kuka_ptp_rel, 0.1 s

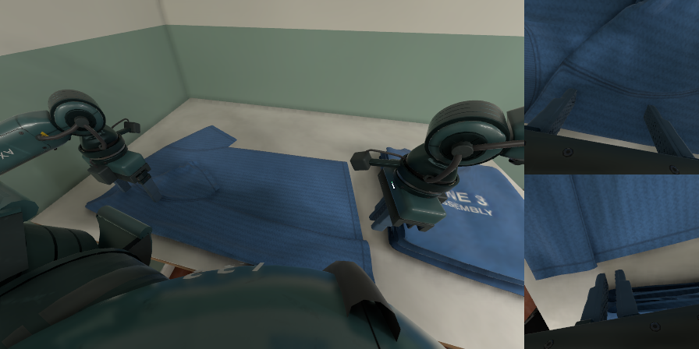R joints 128 31 -124 121 -67 64 -25, 364 -111 65, 1 0 -100, 98 18 1, 11. L joints 110 114 -101 136 -91 101 28, 231 426 42, 0 0 -100, 9 -100 0, 88. Torso joints 259. Base. Head 24 46. Camera 103 33 388, 64 28 -72, 40 -91 0

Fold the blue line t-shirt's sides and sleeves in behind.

L: PTP_REL {A1 -0.22, A2 -0.02, A3 0.39, A4 -0.71, A5 0.09, A6 -0.01, A7 -4.17}
L: GRIP(61.4)
